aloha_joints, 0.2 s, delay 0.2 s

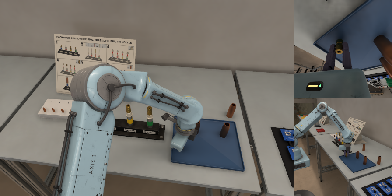R joints 2 47 -44 104 28 56 35, 495 -270 36, 0 -1 -100, 88 -47 0, 17. Torso joints 505. Base. Camera 48 -173 717, 71 6 -70, 6 -100 -3
[0.036, 0.815, -0.772, 1.813, 0.492, 0.969, 0.619, 0.24, 0.505, 0.000, 0.000, 0.000]

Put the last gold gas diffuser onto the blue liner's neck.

[0.001, 0.660, -0.761, 1.771, 0.259, 1.097, 0.387, 0.00, 0.505, 0.000, 0.000, 0.000]
